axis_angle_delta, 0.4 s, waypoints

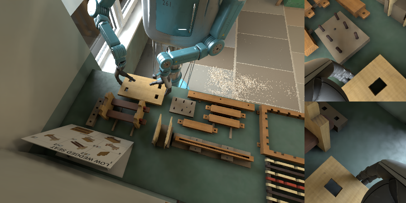R 363 -224 69, 10 56 -82, 13 -83 -55, 96, tips 15 -12 123, 21 107 123, 4 108 125. L 351 -10 67, 17 -55 -82, -3 -84 55, 96, tips 15 12 123, 21 -107 123, 4 -109 125. Base. Camera 798 152 860, -40 -19 -90, -34 94 -5

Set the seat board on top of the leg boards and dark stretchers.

right position: 0.0 0.9 0.4; rotation: 0.96 -0.10 0.26 1.4; gripper: 8.9; thumb: 0.0 0.0 0.0; index: 0.0 -1.6 0.4; middle: 0.1 -1.3 0.2
left position: 0.0 -0.7 0.5; rotation: -0.94 -0.20 -0.27 1.4; gripper: 8.8; thumb: 0.0 0.0 0.1; index: -0.1 1.7 0.4; middle: 0.0 1.3 0.1
base: 0.0 0.0 0.0
